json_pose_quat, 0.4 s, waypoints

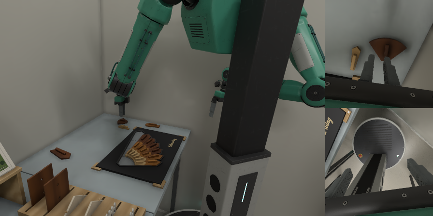R 178 -132 179, -3 15 -99, 11 -98 -16, 110. L 572 290 66, -2 -1 -100, 80 -59 -1, 19. Base. Camera -623 543 561, 86 -38 -34, -38 -92 7
{"right": {"position": [0.178, -0.132, 0.179], "rotation": [0.078, -0.995, -0.058, 0.008], "gripper": 0.110}, "left": {"position": [0.572, 0.290, 0.066], "rotation": [0.001, -0.893, -0.451, 0.010], "gripper": 0.019}, "base": [0.000, 0.000, 0.000]}

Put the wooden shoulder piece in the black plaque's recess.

{"right": {"position": [0.177, -0.132, 0.179]}, "left": {"position": [0.592, 0.289, 0.053], "rotation": [0.002, -0.873, -0.487, 0.006]}}
